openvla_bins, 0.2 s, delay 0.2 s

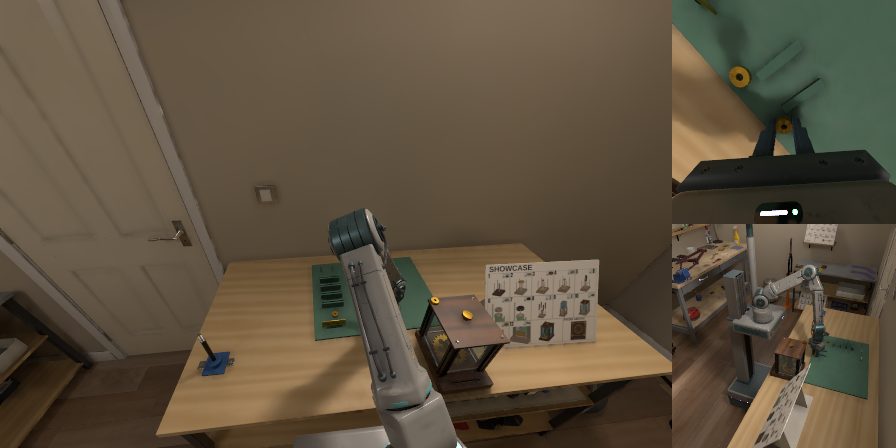R 184 378 855, 0 83 56, 41 -51 76, 23. Base. Camera 811, 0 -83 -55

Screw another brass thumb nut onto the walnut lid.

129 111 117 128 99 109 27 128 128 128
